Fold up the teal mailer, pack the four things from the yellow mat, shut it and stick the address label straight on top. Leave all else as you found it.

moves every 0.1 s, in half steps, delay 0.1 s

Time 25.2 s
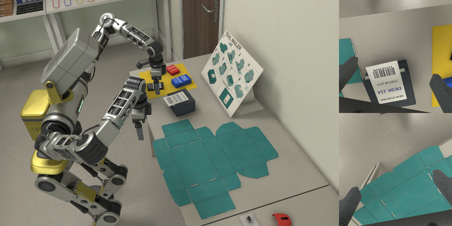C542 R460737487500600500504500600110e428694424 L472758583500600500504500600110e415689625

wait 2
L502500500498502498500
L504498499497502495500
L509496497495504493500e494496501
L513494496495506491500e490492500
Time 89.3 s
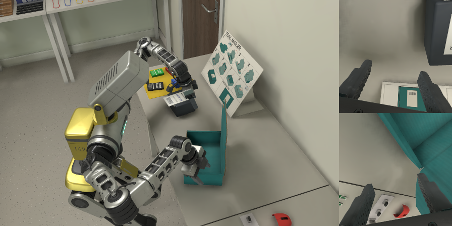C542 R521762444539591513546469583066e452716383 L516769567530595501489503599070e454725622

R500488464527524509500 L476510603496484511500
R504488464527522511500 L474510605498484512500
R507488469527522511500 L472512605498482512500
R517490472527522511500 L470512602498482514500
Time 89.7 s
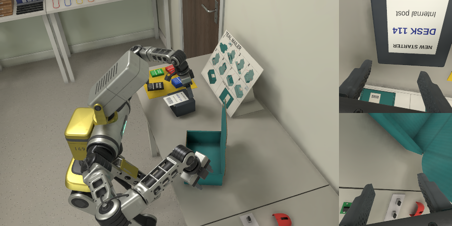C542 R521758437536590526562457566066e446721378 L510771589521598500477505597070e442740628

R524490476529520511500 L468512604498484514500
R531494483528520513500 L468512604500484512500
R536496490528520515500e517500507 L470512604500484512500
R539498497528518515500e522494512 L470512604500484514500
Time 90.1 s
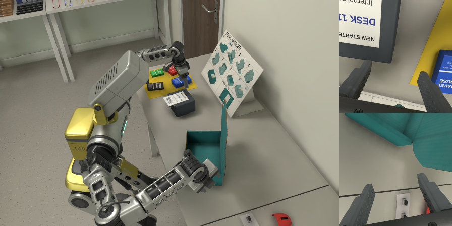C542 R528757433532586539575452545066e448722378 L503773611512599500465504594070e433750628

R540500501528516515500e526500513 L468512604500484514500
R540498503528516517500e532508514 L468510604500484514500e482494501
R536498502526514517500 L471510596500484514500e483478503
R522500502517508509500 L482506560
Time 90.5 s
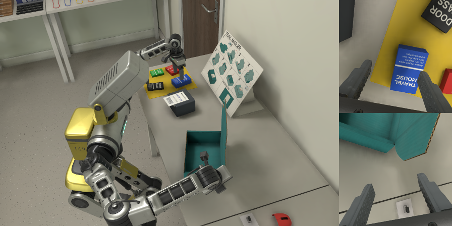C542 R536756433527580553585455526066e454723381 L495776633501600499454502589070e429750628

R508500499506504503500 L496500522
L501498504
hold
hold
hold
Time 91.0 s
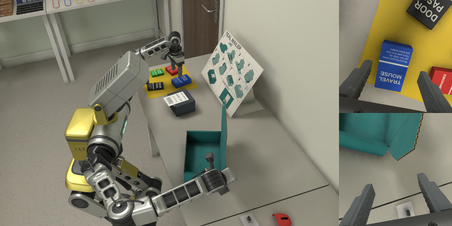C542 R537756433526579555586455523066e455724381 L495776636501600499453501589070e429749628

R498500500 L502500500
R496498501
L502500500
hold
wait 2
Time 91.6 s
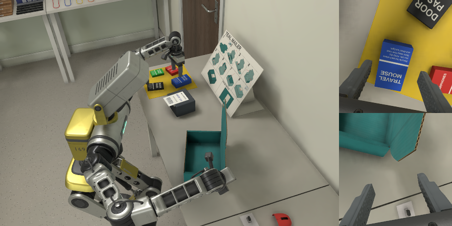C542 R537756433527579555586455523066e454724381 L495776636500600499453501589070e429749628

R516500501513506508500 L517534507500500500503
R534498502524510516500 L534568516500500500497
R542498501529510519500 L530586513500498502497
R540498501529510521500 L515582507
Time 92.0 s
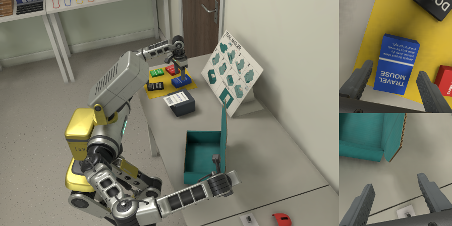C542 R543755433522573565591461512066e460726384 L500788638500600499453500588070e430748629

R538496503529510521500 L506556503500500498497
R539496507529510521500 L502528502
R537496510529508521500 L498510500
R534496514527506519500 L500504500500500500497
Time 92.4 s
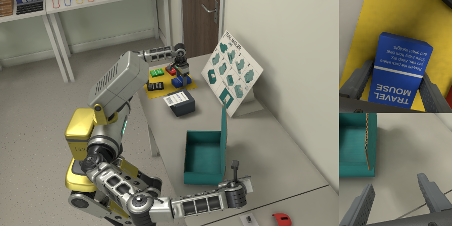C542 R550755434517562576597474500066e468729389 L501796639500600499453501588067e430748629

R520498512516504511500
L500500500500500500497
R500498500
R500498498500500500500 L500500500500500500497
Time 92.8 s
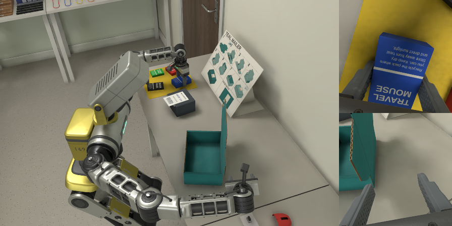C542 R554754436514555582598481495066e474731395 L501796639500600499453501588061e430748629

hold
hold
R505498519512502510500 L500482500
R510496536525502519500 L500460500
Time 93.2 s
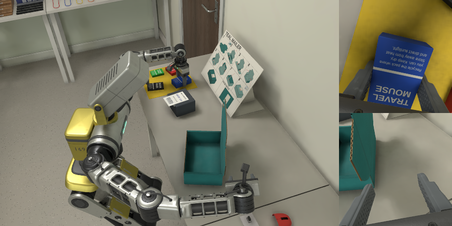C542 R554754438513553584599485494066e475732396 L501795639500600500453500588059e430748628

R509496544529502521500 L500430500
R503494541527502521500 L501406494
R500496524518500513500 L505404472500504500500
R501500508 L511420447500506500500
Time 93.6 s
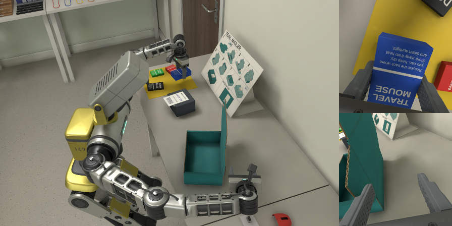C542 R555753446507538592600500492066e479737400 L501777636500600499454501589059e433746629

L516452420502510500500
L519482402502514500500
L520498396500514502500
L520500394498514502500
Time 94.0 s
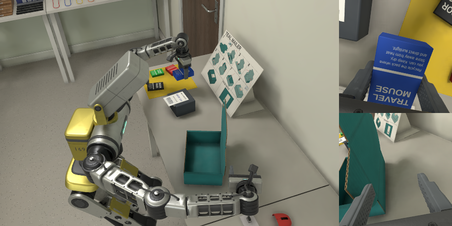C542 R555753446507537592600500492066e479737400 L505770616500600501462499593059e439742628

L521500392498514500500
Re500500502 L521502392498516500500e542468491
L522502394498516500500
L522500394498514500500
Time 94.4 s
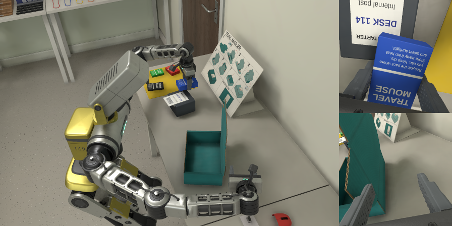C542 R555753446507537592600500492066e479737400 L509770596500600500472500596059e446738627

L520504394500514500500
L520502394500516500500e562462470
Re498492500 L518500394498516500500e563460462
L518498394498514500500e567462455
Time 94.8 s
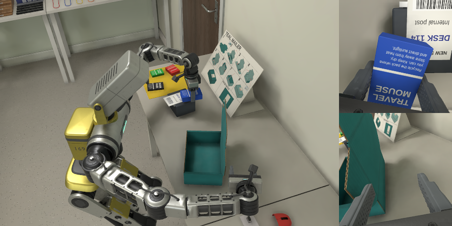C542 R555753446507537592600500492066e479736400 L514771570500600500484500599059e463728619

L518500394498514500500e570466447
L520502394498514500500e569470441
L520502394498516500500e569472433
L518502394500516500500
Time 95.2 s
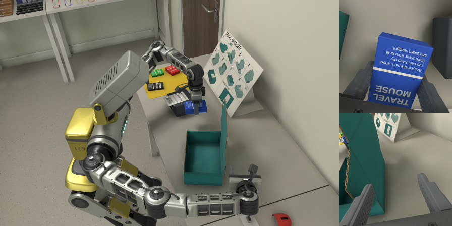C542 R555753446507537592600500492066e479736400 L518771546500600500495500600059e478721606

L518502394500514498500
L518502394498514498500
L518502394498512500500
L518504394498510500500e544488408
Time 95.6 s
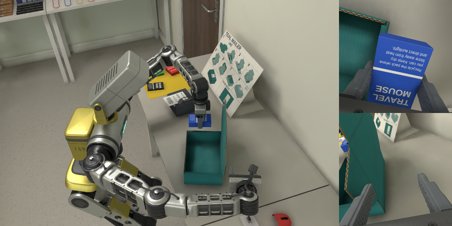C542 R555753446507537592600500492066e479736400 L522772526500600500505500600059e488719593

L516504395500506500500e537490405
L515502403e530496410
L511502439e516500444
hold
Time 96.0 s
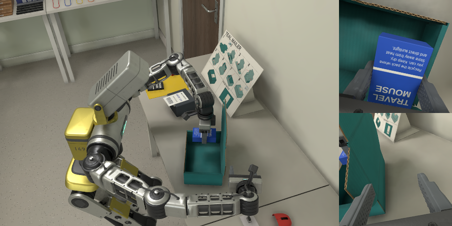C542 R555753445507537592600500492066e479736400 L525772503500600500509500600059e497717570

L500500500
hold
L500506500
L502540502
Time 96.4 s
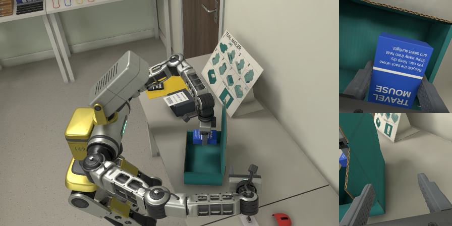C542 R555753446507537592600500492066e479736400 L525773503500600500508500600059e497717570

L502580502
L502598500
L502592498
L500562500
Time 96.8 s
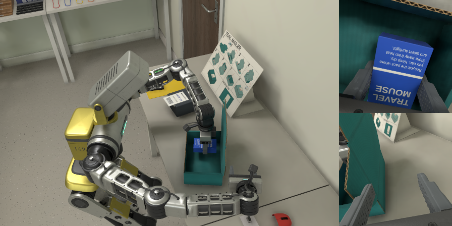C542 R555753446507537592600500492066e479736400 L525792503500600500508500600059e500726570

L500530500
L500510500
L500504500500500500513
hold
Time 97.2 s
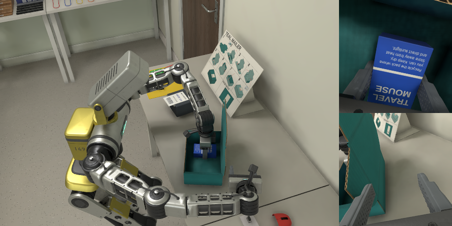C542 R555753446507537592600500492066e479736400 L525796503500600500508500600059e501728569

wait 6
L498500500
Le498492500
hold
hold
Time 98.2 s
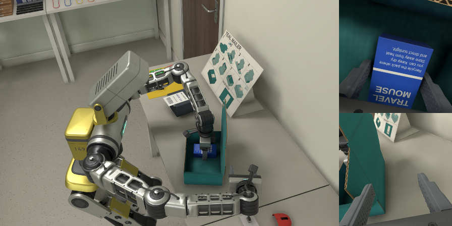C542 R555753446507537592600500492066e479736400 L525796503500600500508500600072e501727569

hold
L500454500
L500410502
L498396512
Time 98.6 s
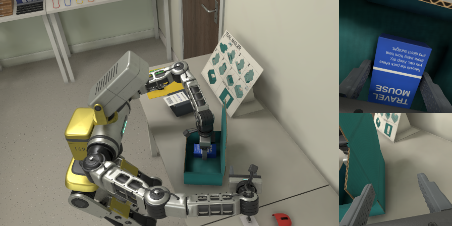C542 R555753446507537592600500492066e479736400 L525789503500600500508500600072e499723570

L496406526500496500500
L493432539500486500500
L491462551500476500503
L490486555500468500500e478486547
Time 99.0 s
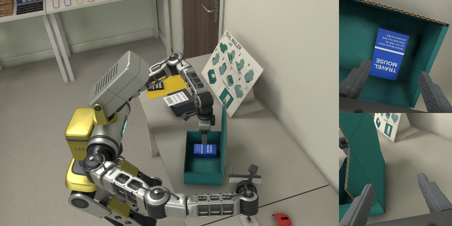C542 R555753446507537592600500492066e479736400 L524772509500600500501500600075e495717578

L491496553500464500500e476486547
L491500553500464500500e478496545
L491500553500464502500
L491500553502464502500
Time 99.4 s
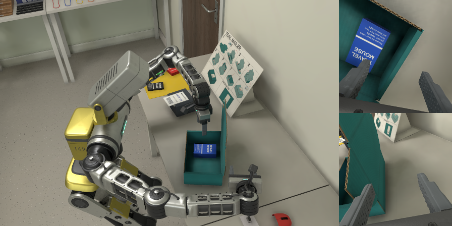C542 R555753446507537592600500492066e479736400 L522771521501600499475501597075e490716588

L491500553502464500500
L491502553500464500500
L492502556500464500500
L493500554500462500500
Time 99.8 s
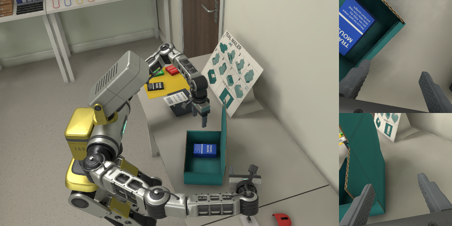C542 R555753446507537592600500492066e479736400 L520771533500600499449501586075e484717598

L491500553500464500500
L491502553502464500500e467502537
L491502553502464500500
L489500553500464500500
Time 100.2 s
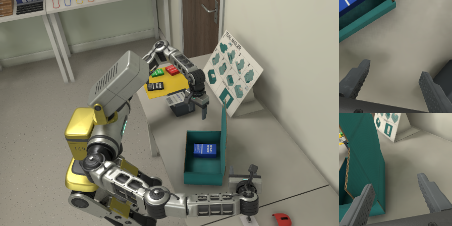C542 R555753446507537592600500492066e479736400 L518771545500600500427500568075e477718606

L491500553500464500500
L491500553500464500500
L491500553500464500500
L491500553500464500500
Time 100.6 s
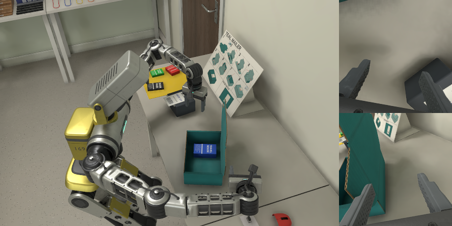C542 R555753446507537592600500492066e479736400 L516771557501600500411501546075e469722614

L491500553502464500500
L491502553502464502500
L489502553500464500500
L487500553500464500500
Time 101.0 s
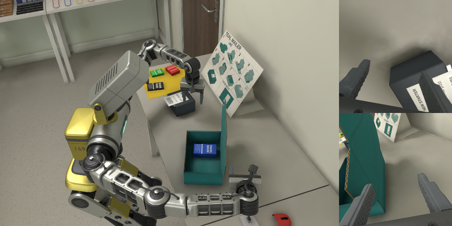C542 R555753446507537592600500492066e479736400 L514771567500600500403500523075e463725618

L485500552500464500500
L483500552500462500500
L481500551500464500500
L479500549502464500500
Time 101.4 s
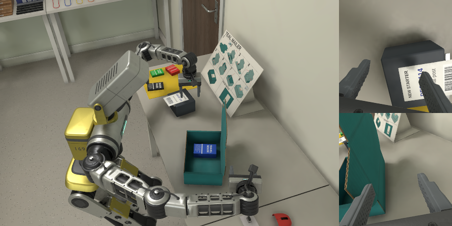C542 R555753446507537592600500492066e479736400 L510771580500600499400500491075e453732624

L477500549502464500500
L475500548500464500500
L475502548500464500500
L474502546500464500500
